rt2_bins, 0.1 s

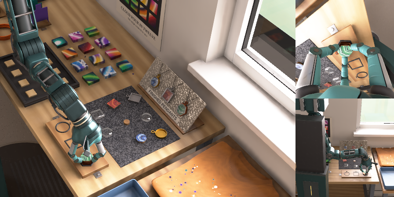R 171 -412 37, 0 0 -100, -64 77 0, 35, tips 0 -25 152, 23 13 152, -22 13 152. Base. Camera -185 -1383 1300, 36 62 -69, 90 -44 7

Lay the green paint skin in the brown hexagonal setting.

0 128 128 131 128 128 128 187 128 127 128 129 129 128 127 129 128 128 128 128
